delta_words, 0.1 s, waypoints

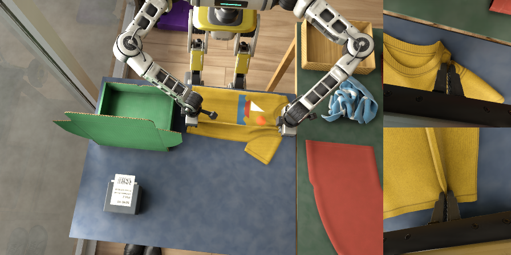R -1 1205 405, 0 100 0, -9 0 -100, 3. L 374 1205 363, 0 100 -1, -10 -1 -99, 4. Base. Camera 1220, 0 96 29, 100 0 0

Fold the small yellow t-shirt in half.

R left 2 up 20 away 7 tipaway 0 close 3 L right 2 up 21 away 6 tipaway 0 open 2 B500500500
